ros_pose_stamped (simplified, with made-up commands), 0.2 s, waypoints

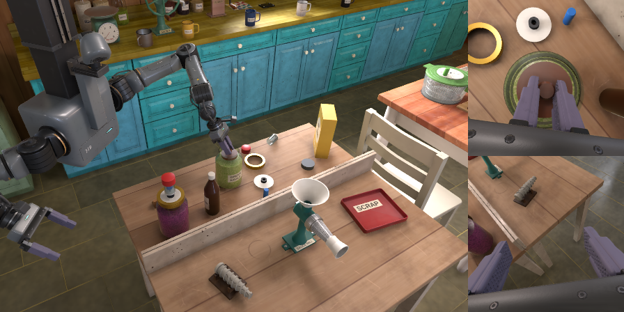R 348 -484 376, 74 23 -63, 29 -96 -1, 94. L 551 264 193, 47 2 -88, 4 -100 0, 21. Base. Camera 983 -871 1180, -26 72 -64, 94 35 2
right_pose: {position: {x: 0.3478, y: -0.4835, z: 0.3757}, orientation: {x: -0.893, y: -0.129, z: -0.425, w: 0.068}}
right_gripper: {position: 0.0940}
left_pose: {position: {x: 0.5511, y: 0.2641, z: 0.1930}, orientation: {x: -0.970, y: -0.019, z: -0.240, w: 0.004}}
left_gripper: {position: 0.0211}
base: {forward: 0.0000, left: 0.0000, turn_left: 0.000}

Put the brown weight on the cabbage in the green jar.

right_pose: {position: {x: 0.3478, y: -0.4834, z: 0.3757}, orientation: {x: -0.893, y: -0.129, z: -0.425, w: 0.068}}
left_pose: {position: {x: 0.5501, y: 0.2644, z: 0.1780}, orientation: {x: -0.970, y: -0.018, z: -0.241, w: 0.003}}
left_gripper: {position: 0.0361}
